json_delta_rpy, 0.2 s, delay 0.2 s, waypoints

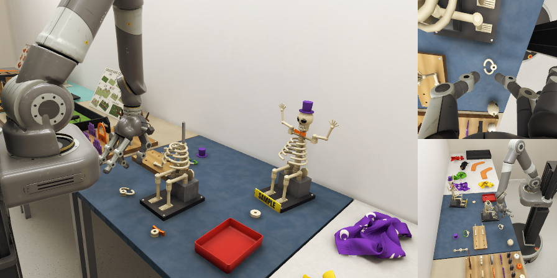R 352 221 140, -4 -2 -100, -96 -27 4, 32, tips 0 -29 175, 30 124 157, 0 27 178, -30 122 159. Base. Camera -13 -755 636, 54 76 -37, 82 -56 5

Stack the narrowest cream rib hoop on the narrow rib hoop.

{"arm": {"position": {"x": -39.4, "y": 13.0, "z": -65.6}, "rotation": {"roll": 0.4, "pitch": 0.7, "yaw": 6.4}, "thumb": {"thumb_x": 0.0, "thumb_y": -0.1, "thumb_z": 0.0}, "index": {"index_x": 0.0, "index_y": 1.7, "index_z": -1.0}, "middle": {"middle_x": 0.0, "middle_y": -0.7, "middle_z": -0.1}, "ring": {"ring_x": 0.0, "ring_y": 4.1, "ring_z": -4.1}}, "base": {"forward": -0.1, "left": 0.0, "turn_left": 0.0}}
